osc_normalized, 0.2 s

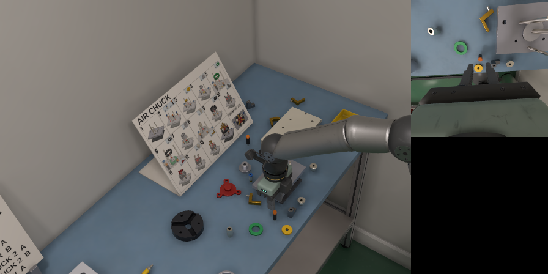R 522 244 99, 0 0 -100, 36 -93 0, 29. Base. Camera -197 790 1256, 64 -31 -70, -51 -85 -9

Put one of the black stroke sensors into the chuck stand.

[0.011, -0.005, -0.161, 0.000, 0.000, 0.000, 0.48, 0.000, 0.000, 0.000]
